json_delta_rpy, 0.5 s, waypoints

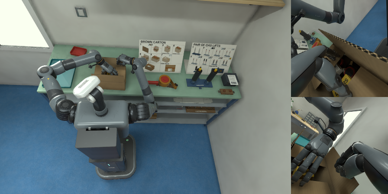R 578 -62 1033, 28 49 -83, 39 73 56, 0, tips 15 44 122, 24 51 124, 6 50 124, -13 51 121. L 514 24 945, 0 1 -100, 37 93 1, 96, tips 17 12 122, 29 -106 124, 6 -107 124, -18 -107 121. Base. Camera -320 -156 2044, 49 -10 -86, -5 -100 8

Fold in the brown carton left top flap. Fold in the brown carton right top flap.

{"right": {"position": {"x": 44.4, "y": -2.8, "z": 37.7}, "rotation": {"roll": 1.6, "pitch": -0.8, "yaw": -19.9}, "thumb": {"thumb_x": 0.2, "thumb_y": -3.8, "thumb_z": 0.2}, "index": {"index_x": 0.1, "index_y": -0.3, "index_z": 0.3}, "middle": {"middle_x": 0.0, "middle_y": 1.0, "middle_z": 1.0}, "ring": {"ring_x": -0.4, "ring_y": -0.1, "ring_z": 0.0}}, "left": {"position": {"x": -0.5, "y": 0.4, "z": -3.0}, "rotation": {"roll": 0.1, "pitch": 0.3, "yaw": 0.1}, "thumb": {"thumb_x": 1.6, "thumb_y": -3.2, "thumb_z": 1.1}, "index": {"index_x": -0.4, "index_y": 0.0, "index_z": 0.0}, "middle": {"middle_x": 0.0, "middle_y": -0.5, "middle_z": 0.4}, "ring": {"ring_x": -0.2, "ring_y": 0.2, "ring_z": -0.6}}, "base": {"forward": -0.2, "left": 0.0, "turn_left": 0.0}}
